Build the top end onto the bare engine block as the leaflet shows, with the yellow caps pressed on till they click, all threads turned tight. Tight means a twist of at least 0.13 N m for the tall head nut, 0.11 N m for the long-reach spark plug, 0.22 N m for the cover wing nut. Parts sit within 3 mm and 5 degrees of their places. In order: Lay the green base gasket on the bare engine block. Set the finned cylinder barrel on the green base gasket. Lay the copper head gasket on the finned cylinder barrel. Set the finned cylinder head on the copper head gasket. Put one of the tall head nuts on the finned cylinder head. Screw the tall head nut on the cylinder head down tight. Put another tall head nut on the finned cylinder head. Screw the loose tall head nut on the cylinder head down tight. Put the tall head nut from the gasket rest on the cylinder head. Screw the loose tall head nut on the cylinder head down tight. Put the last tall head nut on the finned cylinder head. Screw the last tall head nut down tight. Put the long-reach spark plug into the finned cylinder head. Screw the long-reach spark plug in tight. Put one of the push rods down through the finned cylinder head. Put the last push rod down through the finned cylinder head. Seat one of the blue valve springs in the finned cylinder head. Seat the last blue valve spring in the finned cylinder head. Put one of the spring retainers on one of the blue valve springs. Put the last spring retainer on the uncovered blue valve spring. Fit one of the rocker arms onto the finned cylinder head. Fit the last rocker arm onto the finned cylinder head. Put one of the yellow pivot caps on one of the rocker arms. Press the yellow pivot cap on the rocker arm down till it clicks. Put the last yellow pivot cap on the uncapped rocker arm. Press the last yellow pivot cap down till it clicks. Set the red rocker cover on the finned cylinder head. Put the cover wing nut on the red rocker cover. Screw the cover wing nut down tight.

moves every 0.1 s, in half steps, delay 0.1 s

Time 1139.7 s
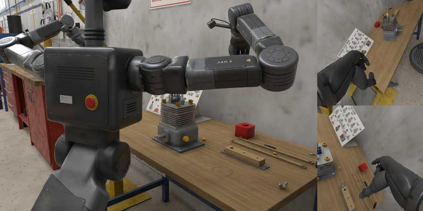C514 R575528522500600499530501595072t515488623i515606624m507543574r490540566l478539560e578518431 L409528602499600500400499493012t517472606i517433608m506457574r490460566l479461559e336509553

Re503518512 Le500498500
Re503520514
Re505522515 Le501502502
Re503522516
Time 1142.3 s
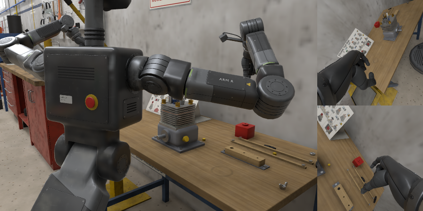C514 R590542519500600499546501589046t515502627i515583618m507543574r490540566l478539560e578538436 L409528602500600500400500493012t517472606i517433608m506457574r490460566l479461559e336509553

R576568487500524500500t500500497i501490493
R576566487500524500500t500504493i500497498e490532489
R576568487500524500500t501511485i501496500
R575570486499522498500t501511484i501497500
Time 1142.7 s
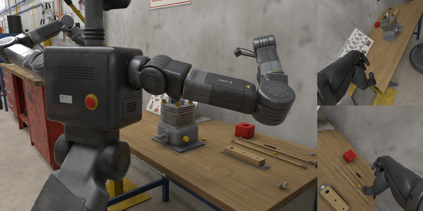C514 R606556516499600500560501580036t516507621i516574608m507543574r490540566l478539560e576541428 L409528602500600500400500493012t517472606i517433608m506457574r490460566l479461559e336509553

R575568486499524498500t500510488i500497500
R575568486501524497500t501509495i500498500
R573568486501524497500t500500499i500497499e495530512
R573566486499522498500t500499500i500499500
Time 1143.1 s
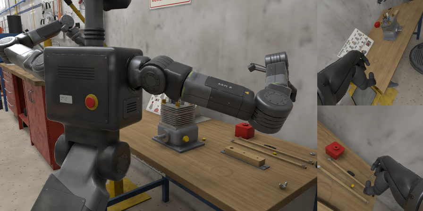C514 R622570513500600500572500569021t517521607i517570608m507543574r490540566l478539560e574546428 L409528602500600500400500493012t517472606i517433608m506457574r490460566l479461559e336509553

R574566488500522500500t500502500
R576566487500524500500
R576568487501524497500t501504500i500501500
R574566488501524497500e498532541
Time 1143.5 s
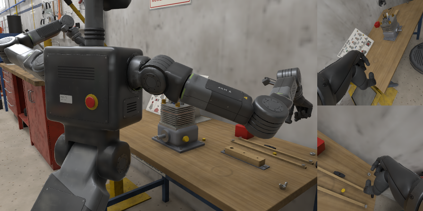C514 R637584510499600500582501557019t517522607i517569608m507543574r490540566l478539560e574552433 L409528602499600500400499493012t517472606i517433608m506457574r490460566l479461559e336509553

R574568488499524498500t500501500e502522546
R573568489500522500500e504512549
R567566487501520497500e506506548
R556564491501518497500e505502547
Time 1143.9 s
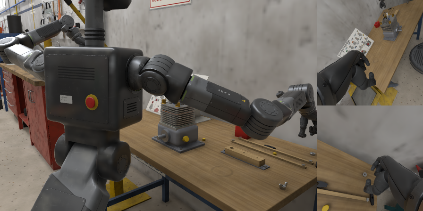C514 R654601507499600500591501541018t517524607i517570607m507543574r490540566l478539560e574556444 L409528602500600500400500493012t517472606i517433608m506457574r490460566l479461559e336509553

R535554494501512497500
R515542499
R503524501
hold
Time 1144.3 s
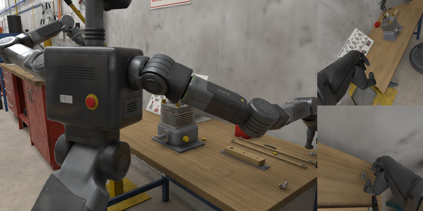C514 R659610506500600500593500536018t517524607i517570607m507543574r490540566l478539560e574557449 L409528602499600500400499493012t517472606i517433608m506457574r490460566l479461559e336509553

hold
hold
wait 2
R503496501
hold
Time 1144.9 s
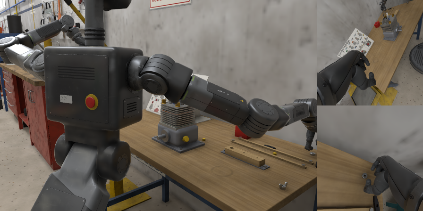C514 R659610506500600500593500536018t517524607i517570607m507543574r490540566l478539560e574558449 L409528602499600500400499493012t517472606i517433608m506457574r490460566l479461559e336509553

hold
hold
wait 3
R495516503498502501500
R489532505
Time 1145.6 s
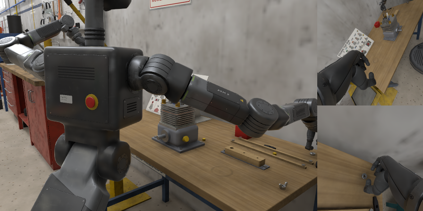C514 R659610507500600500593500537018t517524607i517570607m507543574r490540566l478539560e574558450 L409528602499600500400499493012t517472606i517433608m506457574r490460566l479461559e336509553

R489536505e496506502
R495528503
R497514499
hold
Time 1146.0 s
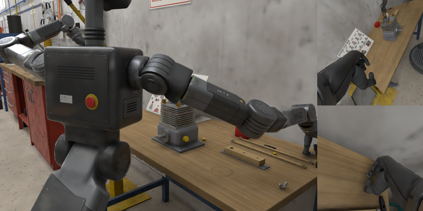C514 R658617507500600499593500536018t517524607i517570607m507543574r490540566l478539560e573559451 L409528602499600500400499493012t517472606i517433608m506457574r490460566l479461559e336509553

hold
Rt500503500i500498501
R500500500t501505500i501495501
hold
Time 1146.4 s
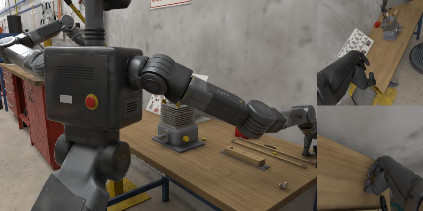C514 R658617507500600500593500536016t517525607i517569608m507543574r490540566l478539560e573559451 L409528602499600500400499493012t517472606i517433608m506457574r490460566l479461559e336509553

Ri500495500
Ri500495500
Rt500501500i500495500
Rt500502500i501495501
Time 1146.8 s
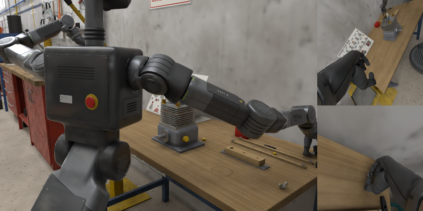C514 R658617507500600500593500536009t518529607i518563608m507543574r490540566l478539560e573559451 L409528602499600500400499493012t517472606i517433608m506457574r490460566l479461559e336509553

Rt500500499i500499500
Rt500502498i500498498m500500498r500500498l501500498
Rt500503498i500498498m500500497r500500497
Rt500504499i500496499m500500497l501500497
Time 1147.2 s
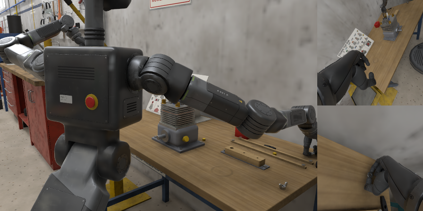C514 R658617507500600500593500536008t518529606i518561607m507543573r490540565l479539559e573559451 L409528602499600500400499493012t517472606i517433608m506457574r490460566l479461559e336509553

Rm500500497r500500497
Ri501496499m500500497r500500497l501500497
Rm500500497
Rm500500497r500500497l500501498
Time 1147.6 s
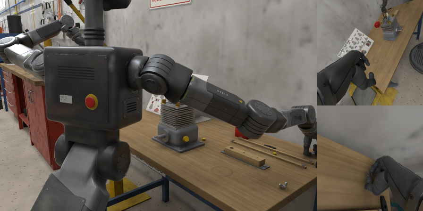C514 R658617507500600500593500536007t518531606i518561608m507543569r490540561l479539555e573559451 L409528602499600500400499493012t517472606i517433608m506457574r490460566l479461559e336509553

hold
R500496500m500500497r500501498l500501498
R500490500
R500482500
R500476500m500501499r500501499l500501499
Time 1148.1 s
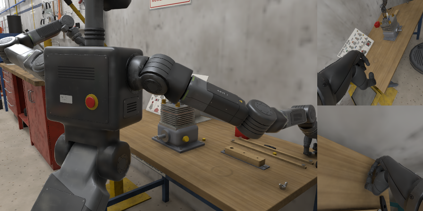C514 R658617507500600499593500536007t518531606i518562608m507544565r490541559l479540553e573559451 L409528602499600500400499493012t517472606i517433608m506457574r490460566l479461559e336509553

R499474498
R497474499
R484462503500498500500
R458442514500492500500
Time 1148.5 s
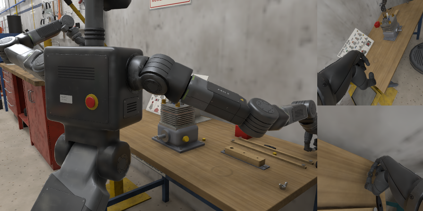C514 R657612507500600499593500536007t518531606i518562608m507544564r490541558l478541552e574557449 L409528602499600500400499493012t517472606i517433608m506457574r490460566l479461559e336509553

R430430521500488500500
R410438526500484500500
R399448529501482502500
R393452532501482502500
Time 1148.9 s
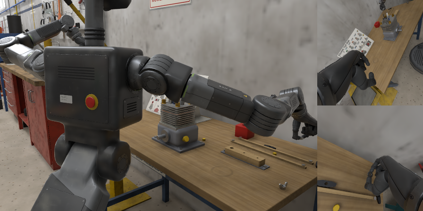C514 R643600512501600500590500544007t518531606i518562608m507544564r490541558l478541552e575552439 L409528602499600500400499493012t517472606i517433608m506457574r490460566l479461559e336509553

R393452532499482503500
R393454532499482503500
R393454532500482500500e501480484
R395454531500482500500
